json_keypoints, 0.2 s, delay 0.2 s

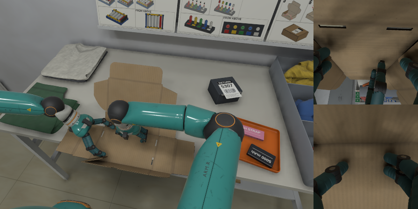R 485 -36 821, 21 -2 -98, 5 -100 4, 55, tips 0 -36 145, 12 35 147, -12 36 146. L 444 66 834, 3 -64 -77, 100 1 3, 108, tips 0 63 145, 12 -62 147, -12 -62 146. Base. Camera 125 -212 1477, 64 14 -76, 20 -98 -1
{"right": {"points": [459.2, -33.0, 938.3, 483.0, 1.3, 819.8, 486.8, -73.2, 822.5], "thumb": [0.0, -36.2, 145.3], "index": [11.5, 35.4, 146.7], "middle": [-11.5, 35.7, 146.4]}, "left": {"points": [440.4, 142.7, 926.0, 507.8, 66.8, 835.5, 379.9, 65.3, 832.0], "thumb": [0.0, 62.9, 145.3], "index": [11.5, -62.1, 146.6], "middle": [-11.5, -62.2, 146.3]}, "base": [0.0, 0.0, 0.000]}

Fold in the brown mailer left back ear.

{"right": {"points": [458.6, -34.2, 925.3, 480.9, 2.3, 805.9, 485.3, -79.4, 809.8], "thumb": [0.0, -40.6, 146.7], "index": [11.5, 35.0, 146.7], "middle": [-11.5, 40.2, 147.7]}, "left": {"points": [440.4, 179.9, 928.7, 508.3, 104.0, 838.0, 378.8, 102.5, 834.8], "thumb": [0.0, 63.9, 146.3], "index": [11.5, -62.8, 145.9], "middle": [-11.5, -62.8, 146.3]}}
